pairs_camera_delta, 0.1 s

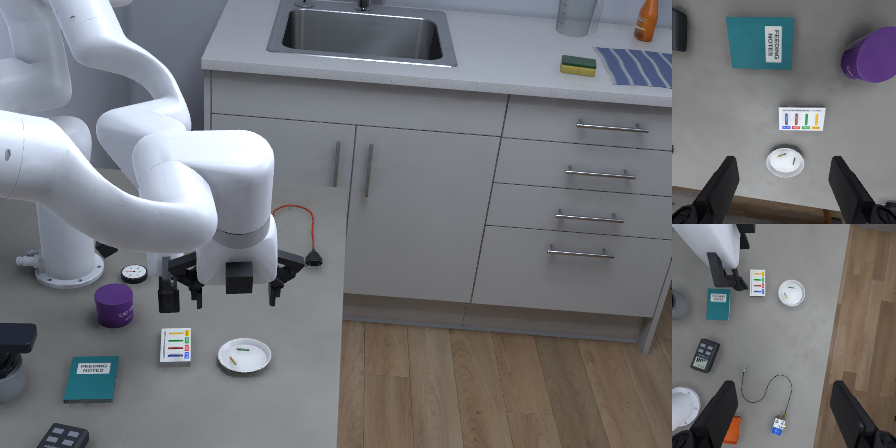R -133 93 1191, -11 62 78, 99 -2 15, 89. L -265 102 1428, -4 88 48, -13 -48 87, 87. Camera 1787, 7 -86 -51

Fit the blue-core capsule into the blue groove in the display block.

R: position x=+0 y=+0 z=+0 | L: position x=+1 y=-2 z=-2 rotation rx=+0.1 ry=+0.0 rz=+0.1 grip=+2
